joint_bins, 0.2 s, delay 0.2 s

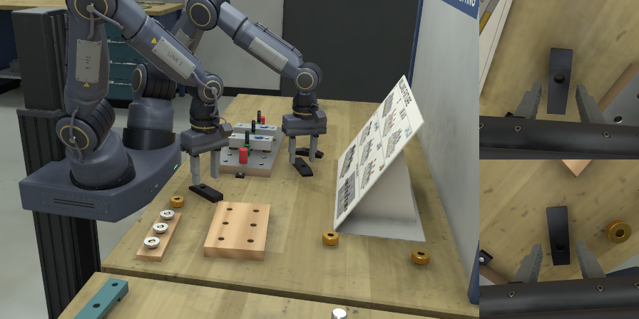R joints -1 19 19 126 -34 48 79, 336 -143 49, 0 0 -100, -56 -83 0, 46. L joints -42 57 -44 79 18 59 -61, 540 79 34, 0 0 -100, -89 -46 0, 46. Torso joints 448. Base. Camera 695 -1230 559, -23 90 -38, 97 25 1

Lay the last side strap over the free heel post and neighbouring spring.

128 128 128 128 128 128 128 106 129 129 129 128 128 127 128 37 128 128 128 128
